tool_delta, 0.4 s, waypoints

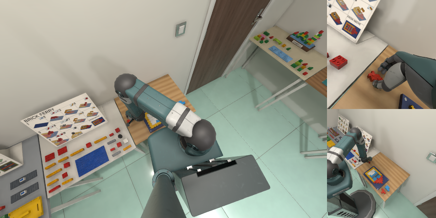R -286 955 348, -22 96 -17, -59 1 81, 32, tips 15 23 124, 21 70 126, 4 70 125. Base. Camera 994, 0 91 42, 100 0 0

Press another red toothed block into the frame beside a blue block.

R496501517500500500501t500500500i500500500m500500500 B500500500
